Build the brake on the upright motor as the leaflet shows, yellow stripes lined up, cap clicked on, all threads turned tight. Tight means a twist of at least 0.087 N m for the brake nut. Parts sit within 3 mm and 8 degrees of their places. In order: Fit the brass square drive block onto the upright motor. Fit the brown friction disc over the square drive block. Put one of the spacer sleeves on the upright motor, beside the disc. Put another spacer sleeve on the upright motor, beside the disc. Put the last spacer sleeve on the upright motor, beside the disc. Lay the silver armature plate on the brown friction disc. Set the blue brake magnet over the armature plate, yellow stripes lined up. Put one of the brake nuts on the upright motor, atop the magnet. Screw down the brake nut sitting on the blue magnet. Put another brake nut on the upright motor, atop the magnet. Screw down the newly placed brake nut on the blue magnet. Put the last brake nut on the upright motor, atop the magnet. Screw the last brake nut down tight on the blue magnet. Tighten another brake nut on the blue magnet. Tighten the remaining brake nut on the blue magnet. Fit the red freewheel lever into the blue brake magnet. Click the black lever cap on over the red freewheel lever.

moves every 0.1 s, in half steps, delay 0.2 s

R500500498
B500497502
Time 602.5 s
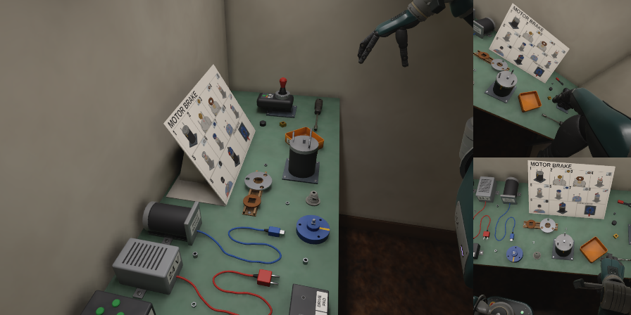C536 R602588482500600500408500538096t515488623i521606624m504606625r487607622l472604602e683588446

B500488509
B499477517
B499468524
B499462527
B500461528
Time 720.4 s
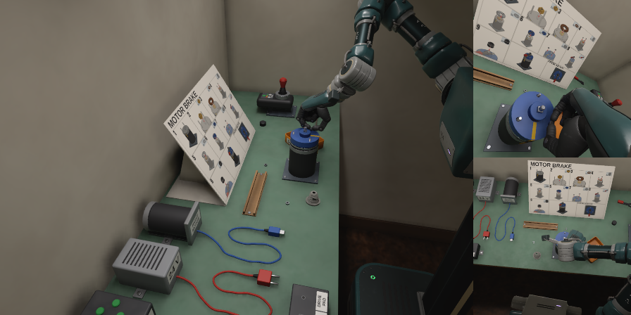C536 R551635467500600499426501568000t518536606i518557608m507543569r490540561l479539555e603553518

R504500497502600502500t501509495i502490495m500500499r500500499
R502500498502558500500t500501500i500499500m500500501r500499502l500500501
R502500498500500500500t500499500i500501500m500500502e499498496
R502500500500436500500t500498500i499502500e524492525
R502500500500394500500i500503499
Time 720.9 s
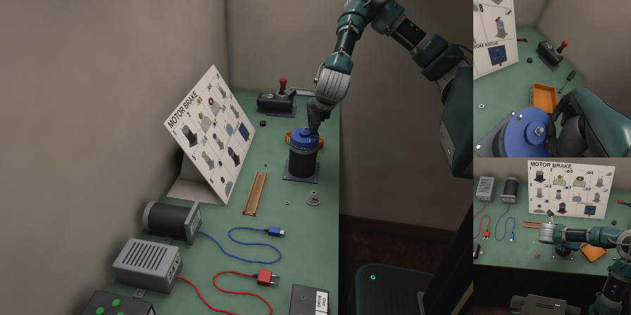C536 R551635466499600500507501600000t518536606i519556608m507543567r490540559l479539553e590553503

R500500500500378500500t500498500i500502500e561504577
R500500498500376500500
R499498496500376500500e584530596
R499498494500380500500t500505500i501495500m499500506r500501505l500500505
R499498494498386500500e588548583
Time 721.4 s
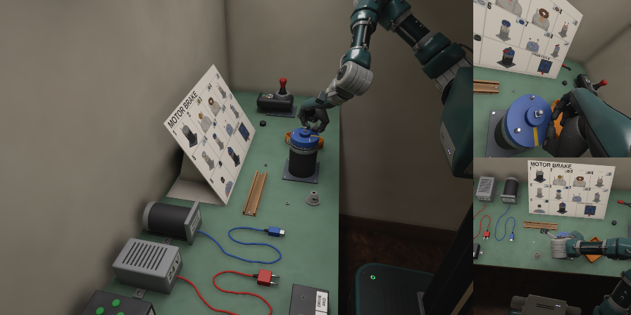C536 R551635467500600499430501571003t518533606i518559608m507543568r490539561l478539555e602553517

R499498496498404500500i500499499
R499498496498442502500t500499499i500498498
R499498496498488502500t500505496i501491494m500500499r500500499l501500499e510520515
R501500496500546500500t501510493i503486492m500500497r500500497l501500497e467524495
R503500495500592500500t501513493i503485491
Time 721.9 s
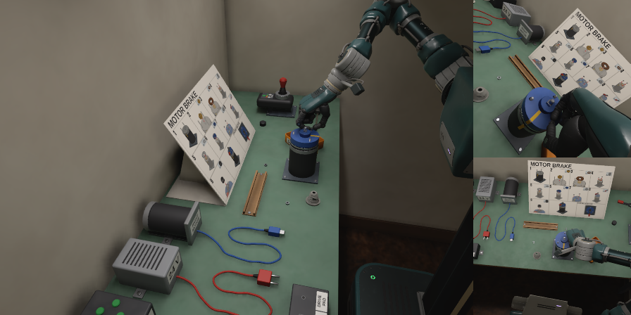C536 R551635467501600500400501491000t518537606i518558608m506543574r490540566l478539559e620562534

R504500497500616500500t502515491i504483489m500500497r500500497
R504500497502622502500t502516491m500500497r500500497l501500498
R504500497502624500500t502516490m500500497l501501498e413466409
R504500497502626500500m500500497r500500497l500501498e424470407
R504500497502624502500m500500497r500500497l500500498
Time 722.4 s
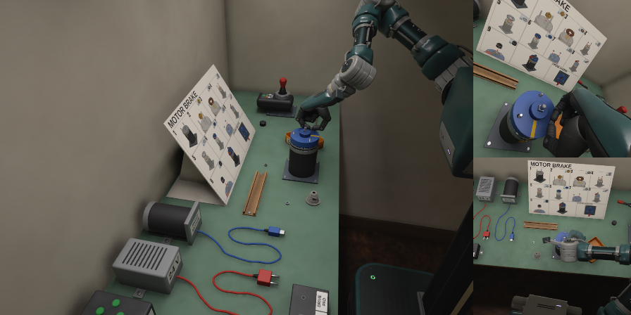C536 R551635467500600499421501561000t518536606i518557608m506543570r490540562l479539556e603561524

R503500495502612502500t501512493i503487492r500500498l500500499e456482426
R502500498502570500500t500504498i501495498m500500501r500500501
R502500498502528500500t499499500i500501500l500500501e492486477
Rt499498500
Rt500497501i500503500
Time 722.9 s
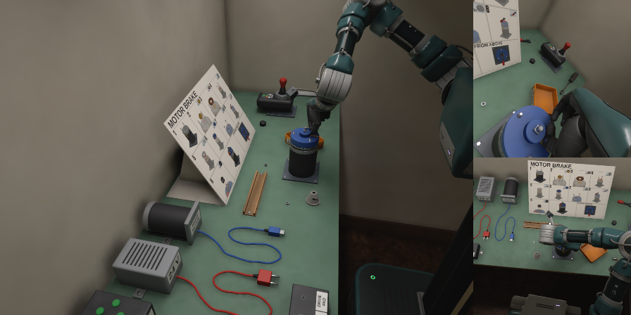C536 R552635466500600499503501600000t519536606i518557608m506543566r491540559l479540554e590555505

Rt500496502i500503500
hold
R500498498500492500500t500499500i499500500
R500498498500454500500
R500498498500414500500t500501499i500499500
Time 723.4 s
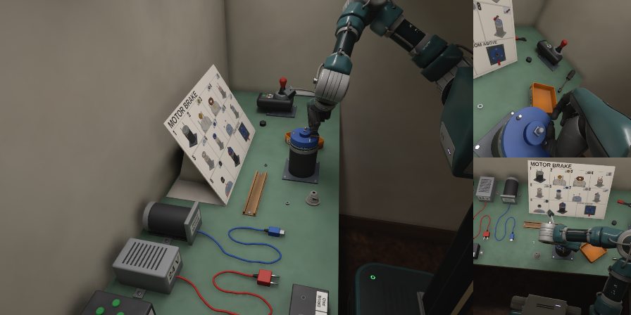C536 R552635466500600499506501600004t518533607i518560608m506543568r491540560l479540554e590554504

R500498500500388500500i500501500m500500502r500500501l501500501e553500564
R500500498498380500500t500501500r500500502l500500502
R500500498498378500500t499501500i500500499m500501503e582524592
R499500496498378500500t499502500i500496499m500500505r499500505l500499504
R501498496500384500500t499504500i500494499e591544587
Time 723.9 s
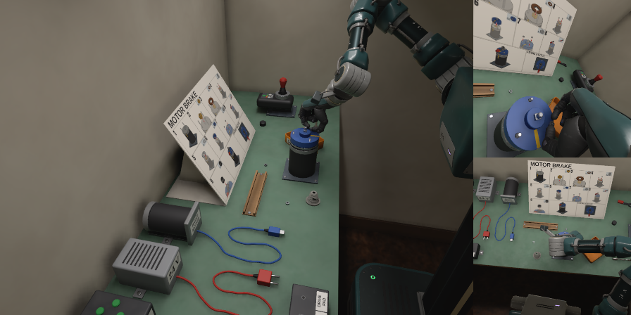C536 R551635467500600499436501577004t518533606i518561609m506543569r491540561l479540555e600555516

R499498496500394502500t500504500i501495500
R499498496498426502500i500500499r500500501
R499502496498468500500t500499499i500498499
R501502496500524500500t501506495i502491495m500500498r500500498l500501498e484520501
R502502498500576500500t501512492i503486492m500500497r500500497l501500497e444516479
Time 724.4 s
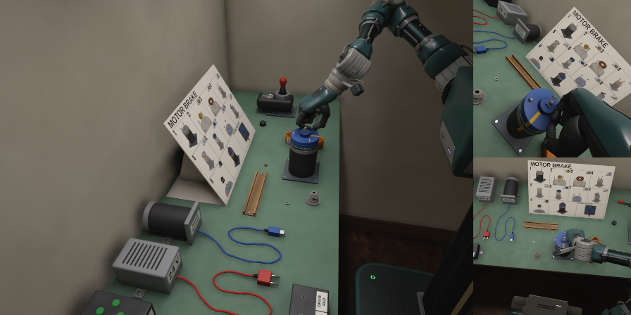C536 R551635467500600500400500493000t518536607i518558609m506543574r490540566l479539559e620564535

R504502497500608500500t502516490i503484489m500500497
R504500497500622500500i503484490m500500497r500500497l501501497
R504500497502626500500t504517490i503484490m500500497r500500497l501501498e406460406
R504500497502626500500m500500497l500500498e418462404
R504500497502624502500m500500497r500500497l500500498e433476411
